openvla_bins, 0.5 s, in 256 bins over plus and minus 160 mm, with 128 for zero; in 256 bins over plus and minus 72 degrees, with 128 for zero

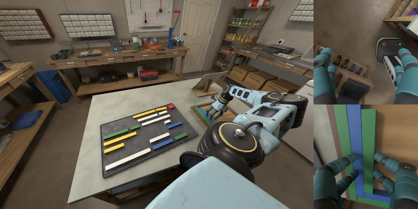R 389 86 745, -22 77 60, 93 -2 36, 28, tips 19 -22 131, 19 22 131, -19 22 131, -19 -22 131. L -530 333 93, 0 74 67, 68 -49 55, 112, tips 19 66 131, 19 -66 131, -19 -66 131, -19 66 131. Base. Head -47 42. Camera 614, 0 -74 -67

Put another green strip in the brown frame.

130 112 114 128 128 128 64 128 128 128 128 128 128 128 128 128 128 128 128 128 128 128 128 128 128 255 128 128 128 128 128 128 128 128 128 128 128 128 128 128 128 128 128
